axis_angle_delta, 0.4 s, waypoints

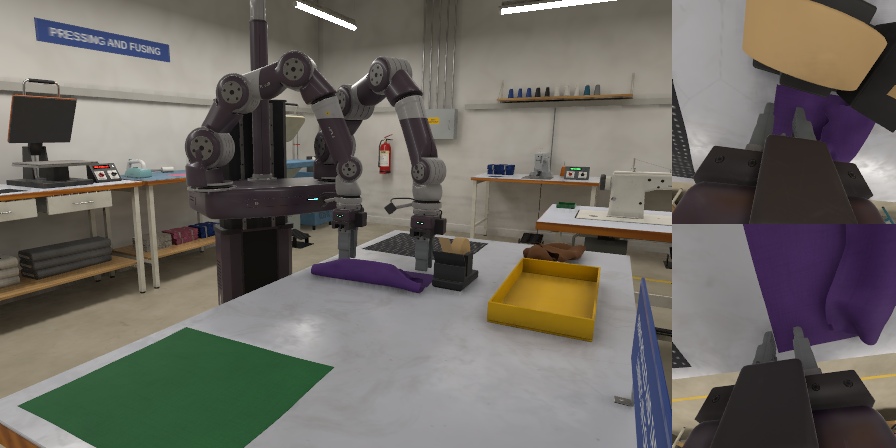R 292 94 889, 1 -3 -100, 54 -84 3, 28. L 464 206 889, 1 -3 -100, 54 -84 3, 29. Base. Camera 1305 -525 1195, -85 49 -19, 50 87 0

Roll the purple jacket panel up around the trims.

right position: -0.1 0.1 -1.9; rotation: 0.65 0.76 -0.02 0.2
left position: 0.1 -0.1 -1.9; rotation: -0.67 -0.71 0.19 0.1
base: 0.0 0.0 0.0
